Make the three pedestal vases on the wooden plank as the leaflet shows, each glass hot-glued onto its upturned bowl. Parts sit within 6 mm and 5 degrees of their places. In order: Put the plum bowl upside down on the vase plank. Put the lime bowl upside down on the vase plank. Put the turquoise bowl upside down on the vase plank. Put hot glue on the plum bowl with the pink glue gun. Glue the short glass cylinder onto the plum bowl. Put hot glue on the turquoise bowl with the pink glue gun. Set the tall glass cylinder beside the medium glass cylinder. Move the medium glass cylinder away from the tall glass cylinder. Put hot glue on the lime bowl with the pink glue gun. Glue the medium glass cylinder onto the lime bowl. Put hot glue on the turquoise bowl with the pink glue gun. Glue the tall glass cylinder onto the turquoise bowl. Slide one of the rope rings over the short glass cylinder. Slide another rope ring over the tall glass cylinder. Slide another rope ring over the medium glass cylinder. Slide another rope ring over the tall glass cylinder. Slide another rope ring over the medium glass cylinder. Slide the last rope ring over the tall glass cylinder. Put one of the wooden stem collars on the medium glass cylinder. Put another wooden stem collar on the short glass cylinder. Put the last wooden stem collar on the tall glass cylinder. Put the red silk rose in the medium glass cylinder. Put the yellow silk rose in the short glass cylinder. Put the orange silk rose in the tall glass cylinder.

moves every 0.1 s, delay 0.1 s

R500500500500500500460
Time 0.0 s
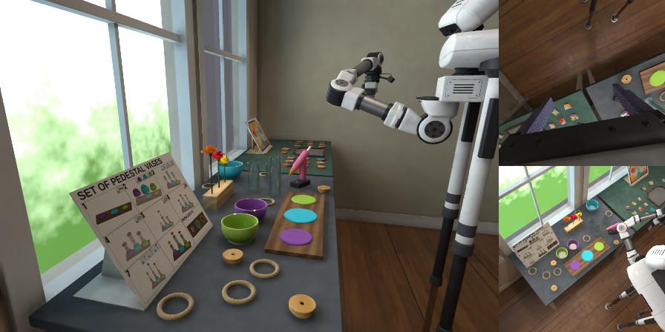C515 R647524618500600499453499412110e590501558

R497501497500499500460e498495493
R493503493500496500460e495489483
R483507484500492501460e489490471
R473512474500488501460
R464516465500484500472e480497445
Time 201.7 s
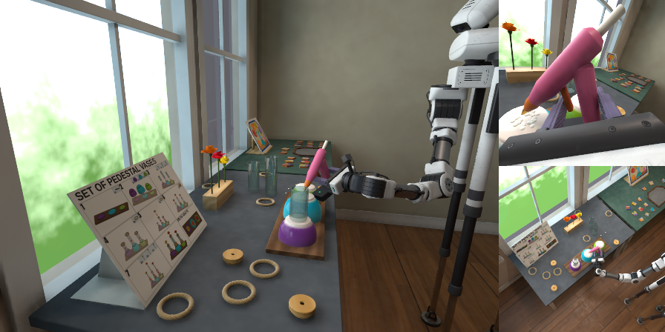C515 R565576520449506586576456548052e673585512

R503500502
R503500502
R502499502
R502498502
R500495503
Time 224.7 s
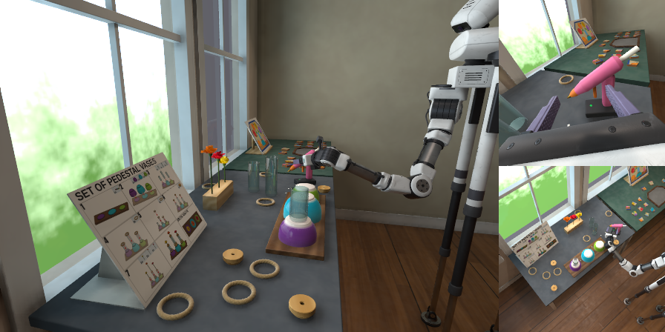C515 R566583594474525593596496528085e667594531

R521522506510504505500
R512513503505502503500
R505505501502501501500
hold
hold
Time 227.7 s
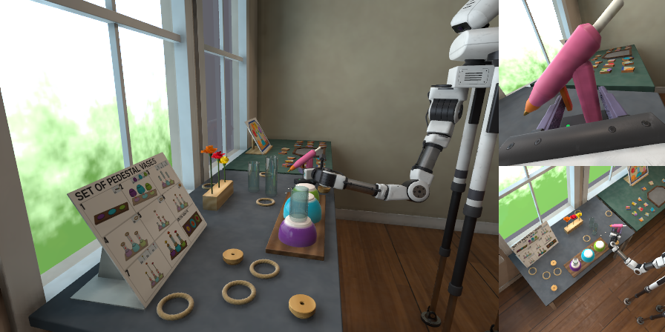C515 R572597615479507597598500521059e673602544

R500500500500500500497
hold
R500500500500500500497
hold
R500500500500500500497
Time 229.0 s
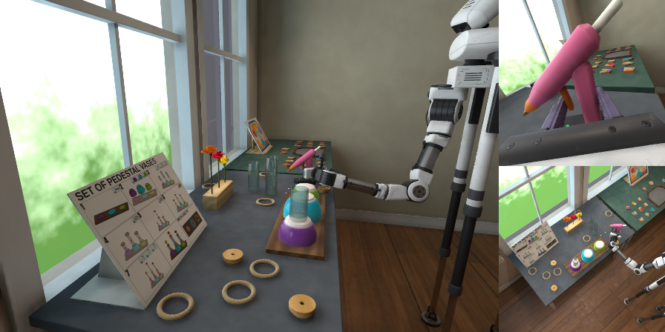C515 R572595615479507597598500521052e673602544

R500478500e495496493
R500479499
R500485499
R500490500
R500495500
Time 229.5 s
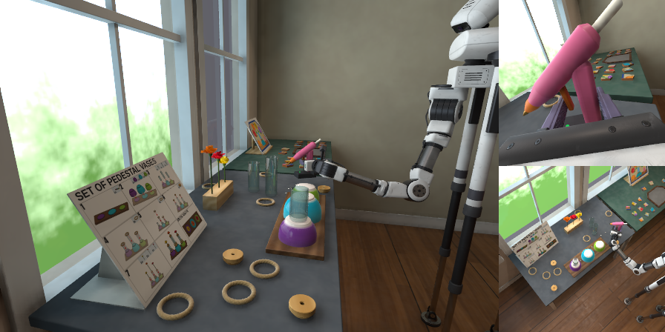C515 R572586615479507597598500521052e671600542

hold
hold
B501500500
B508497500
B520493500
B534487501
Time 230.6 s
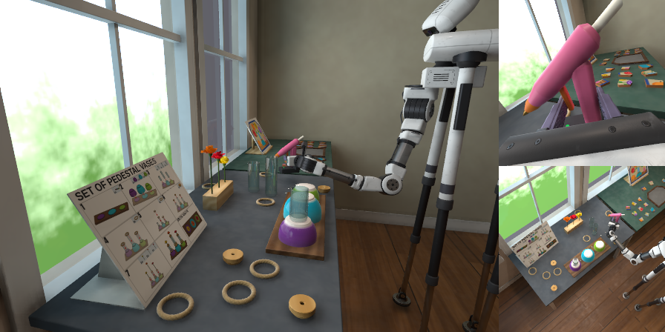C515 R551586636478507597598500522052e653600561

B541484500
B529489500
B514494500
hold
hold
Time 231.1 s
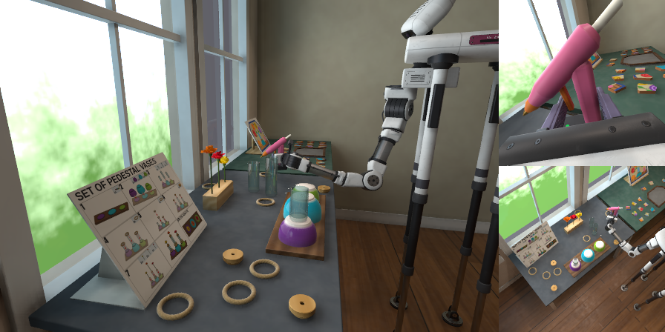C515 R539586649478507597598500522052e639600576

hold
hold
hold
hold
R502497495500497499500
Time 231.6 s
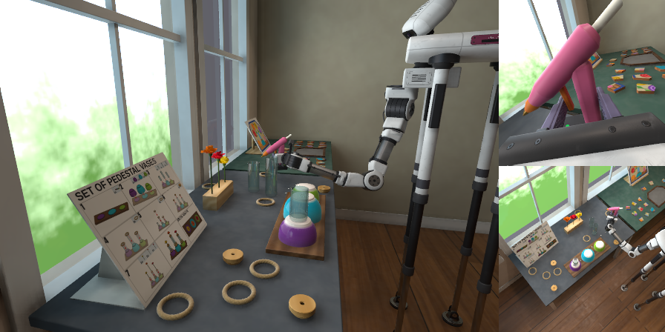C515 R540586648478507597598500522052e639600575

R504495488500494498500
R507492477501488496500
R509489467502482495500
R512488457503477493500
R513491451504474492500
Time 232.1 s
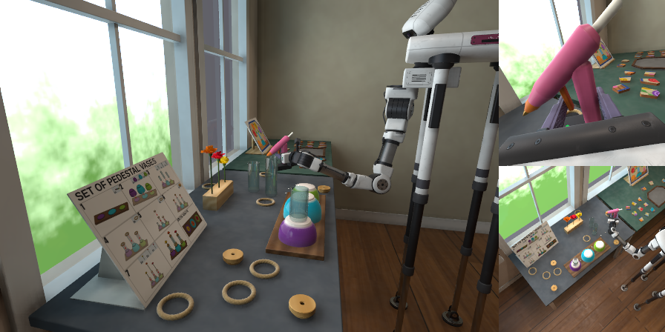C515 R543582637459507591591493542052e650605580

R513497448505473492500
R512502447505473493500
R510503446506473494500
R507501444507473495500
R504496442508473495500e513497532
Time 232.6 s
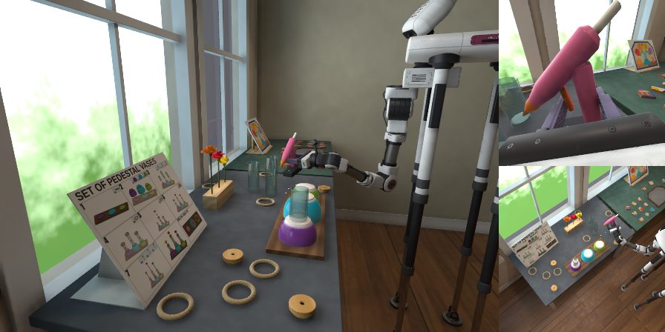C515 R549581609422508562559477577052e670610605

R502490441508472496500
R500486440508472497500
R501485441508473498500
R501486446508475499500
R501487453507478500500
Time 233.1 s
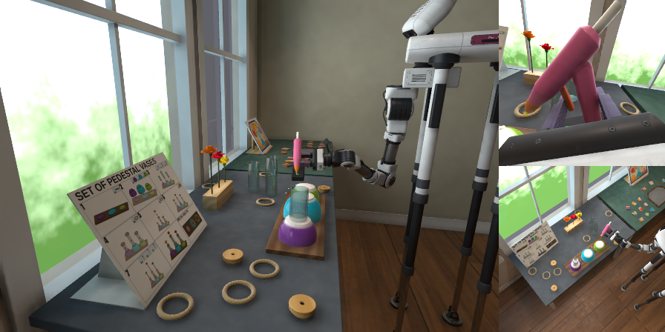C515 R550576579402507519515462591052e674609615

R501490467505484501500e496500503
R501493479503490501500e496500503
R500497491
hold
R500499500
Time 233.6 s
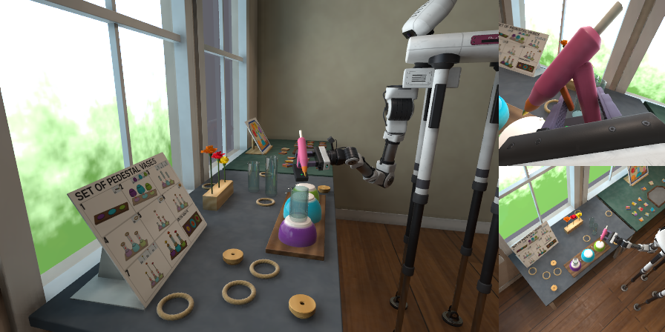C515 R551572566400506499497456590052e672609616

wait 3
R500500500500500500497
R500501500
R500502500
R500503499
R500504499500500500497
R500504499
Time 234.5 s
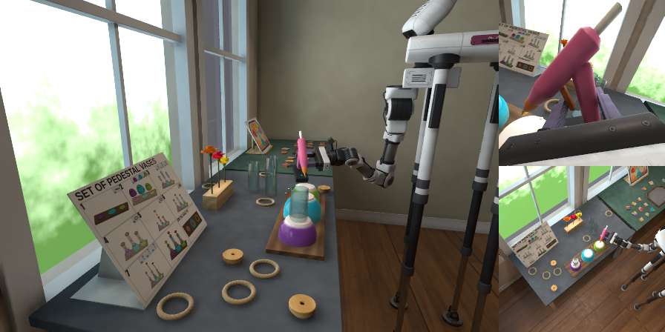C515 R551573566400506499497456590050e672609616

R501504499500500500497
R501504499
R500505499500500500497
R500505499
R501504498
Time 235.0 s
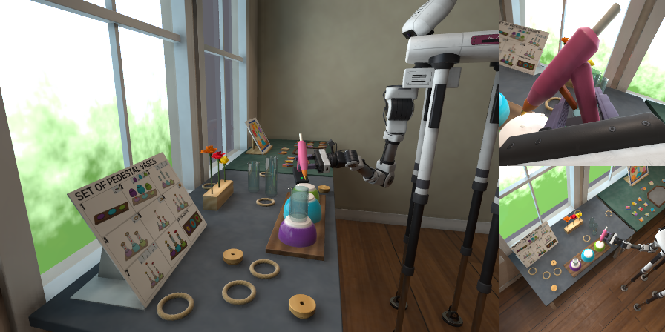C515 R551576565400507499496456590046e673609617

R501504498
R500504499
R500504499
R501503500
R503502500
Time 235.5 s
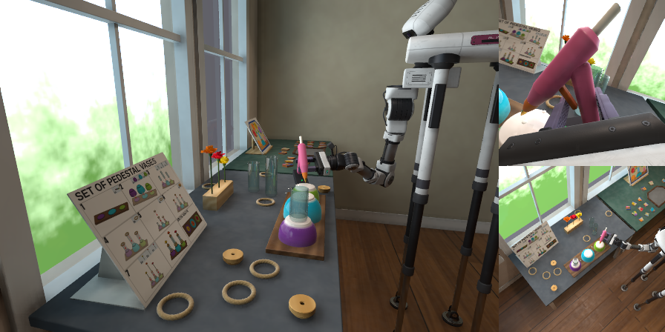C515 R551578564400507499496456590046e673609618

R504501501
R505501502
R505500503
R504499504
R503499504
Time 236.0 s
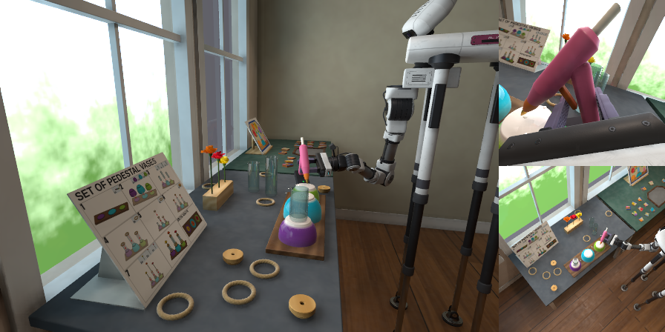C515 R553579565400507499496456590046e674608621

R503499505
R502499505
R501499506
R500500506
R499500506
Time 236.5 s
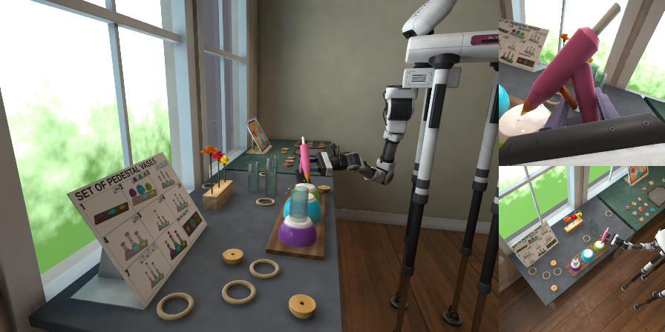C515 R554579568400507499496456590046e676607624

R498499505
R497499504
R496499504
R496499503
R496499502
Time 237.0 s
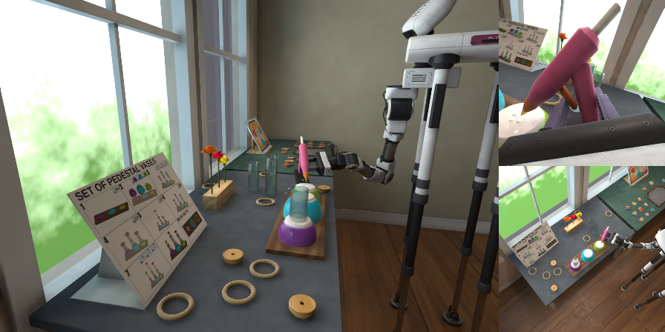C515 R553579570400507499496456590046e676607625

R495500501
R495500501
R495499500
R496499498
R496499497
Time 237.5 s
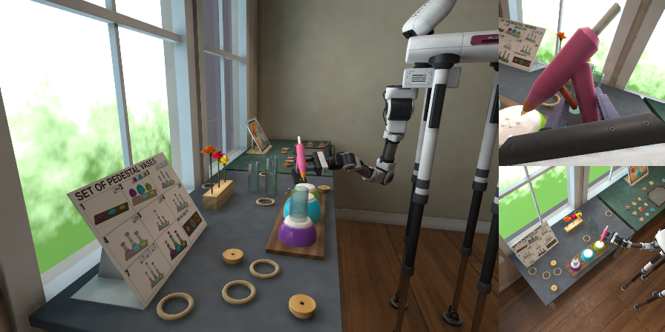C515 R550579571400507499496456590046e675608623

R496499497
R497499497
R498500496
R498499495
R499499495
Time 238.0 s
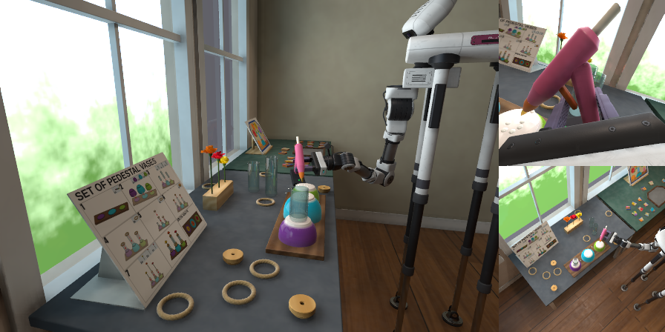C515 R548579569400507499496456590046e674608620

R500499495
R501500495
R501499496
R501499497
hold
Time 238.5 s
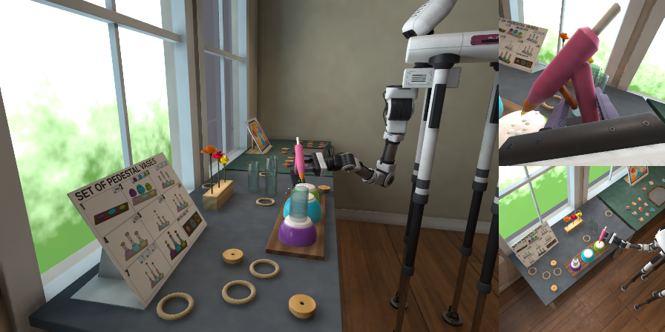C515 R548579567400507499496456590046e673609618

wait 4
R501499499
hold
hold
hold
R501500500500500501505
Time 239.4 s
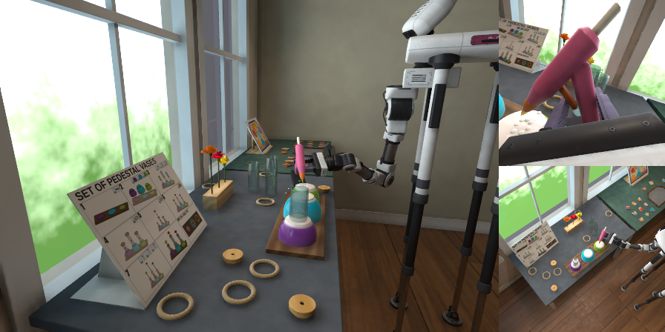C515 R548579566400507499496456590046e673609618

hold
R502500499500500500500
R503499498
R504499498
R505499498
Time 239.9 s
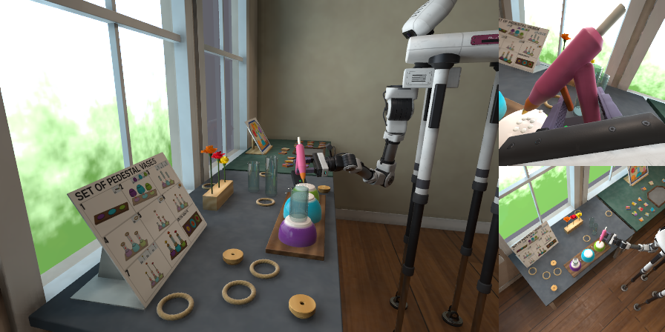C515 R549579566400506499496456590052e673609618

R505499499
R505499500
R504499501
R504499501
R502496503
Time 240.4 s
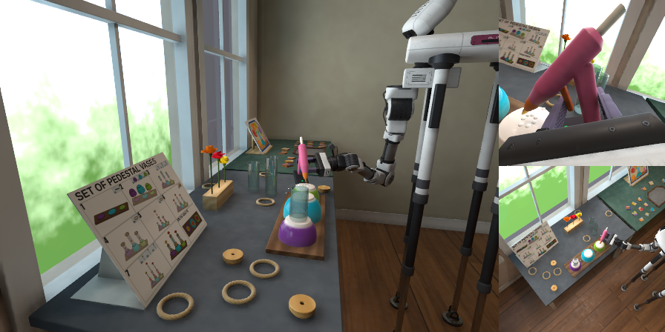C515 R552579565400506499496456590052e674608620

R500493506499501500500
R497492514497505500500
R496494524493511501500e498501495
R495501538488519502500
R496508550484525503500
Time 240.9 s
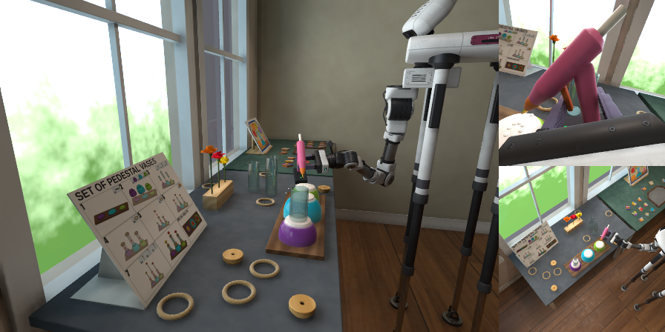C515 R551577573401506509507463593052e674608619

R496514559481530506500
R498519559481531507500
R499524551484527507500
R500527539488521507500
R500528524493514505500
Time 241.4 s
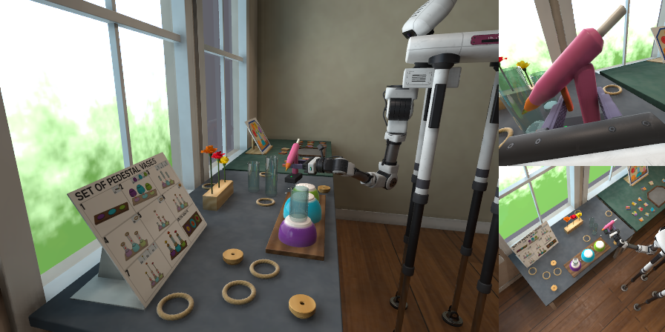C515 R549586601416507554553494584052e674610611

R501526511496507502500
R501519503
R500512501
R500509501
R500507500
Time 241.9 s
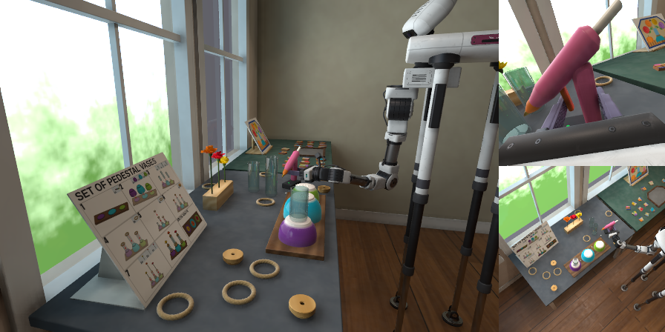C515 R550596606421506561561500579052e674610611

R499505500
hold
hold
R500502500500500500517
hold
hold
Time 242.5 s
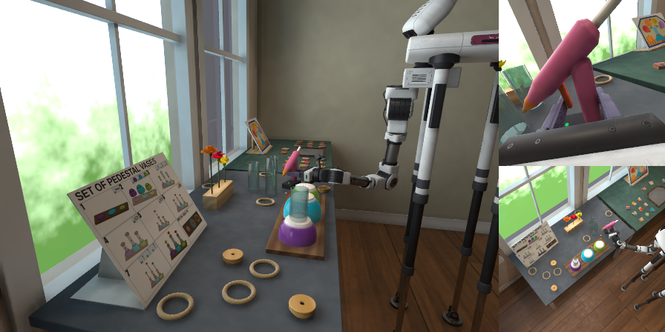C515 R550597606421506561561500579052e674610611

hold
hold
hold
hold
R505499496
R511498491e501499507
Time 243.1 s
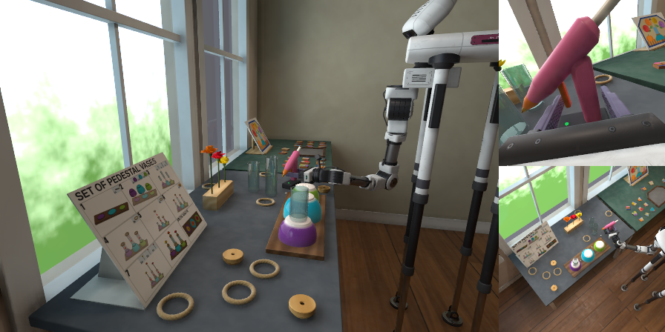C515 R550598606421507561561500579069e674610611

R519490482e501499508
R523480475500500499500e499499502
R522463468498500497500
R517448464495501495500
R506444466490501490500
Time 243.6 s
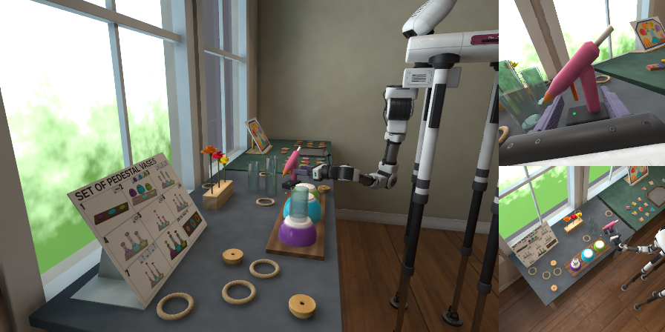C515 R559589595421509561561500579069e674610612

R495448470486501486500
R484457478483501483500
R474468486481502481500
R468476491480502480500
R460483495479501479500
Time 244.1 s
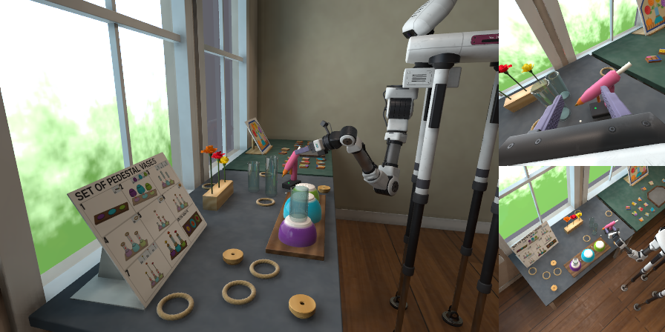C515 R555566582429544556563504577069e655604572

R451491501478501477500
R445498506477502476500e427429466
R443506508477503475500e429427484
R444511508478503475500e432426503
R448513508480503477500
